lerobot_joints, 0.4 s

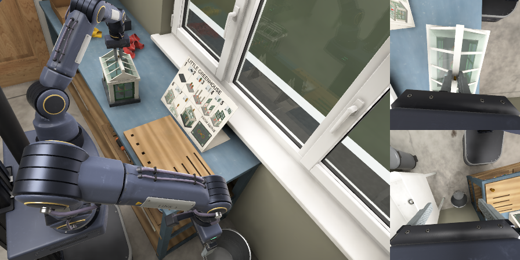R joints 2 4 -20 104 -19 66 -15, 361 -391 1106, 0 0 -100, 0 100 0, 110. L joints 17 36 -45 77 15 59 30, 394 580 991, 0 0 -100, -100 3 0, 13. Torso joints 588. Base. Camera 141 -576 1845, 38 53 -76, 90 -42 16
{"right_j1.pos": 1.8, "right_j2.pos": 4.0, "right_j3.pos": -20.0, "right_j4.pos": 103.6, "right_j5.pos": -18.9, "right_j6.pos": 66.2, "right_j7.pos": -15.0, "right_grip.pos": 100, "left_j1.pos": 17.1, "left_j2.pos": 36.4, "left_j3.pos": -45.5, "left_j4.pos": 77.1, "left_j5.pos": 15.2, "left_j6.pos": 59.3, "left_j7.pos": 29.6, "left_grip.pos": 12, "t1.pos": 588.2, "forward.pos": 0.0, "left.pos": 0.0, "turn_left.pos": 0.0}

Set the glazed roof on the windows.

{"right_j1.pos": 1.8, "right_j2.pos": 4.0, "right_j3.pos": -20.0, "right_j4.pos": 103.6, "right_j5.pos": -18.9, "right_j6.pos": 66.2, "right_j7.pos": -15.0, "right_grip.pos": 100, "left_j1.pos": 17.6, "left_j2.pos": 37.0, "left_j3.pos": -45.1, "left_j4.pos": 77.5, "left_j5.pos": 15.5, "left_j6.pos": 58.2, "left_j7.pos": 29.3, "left_grip.pos": 6, "t1.pos": 588.3, "forward.pos": 0.0, "left.pos": 0.1, "turn_left.pos": 0.0}
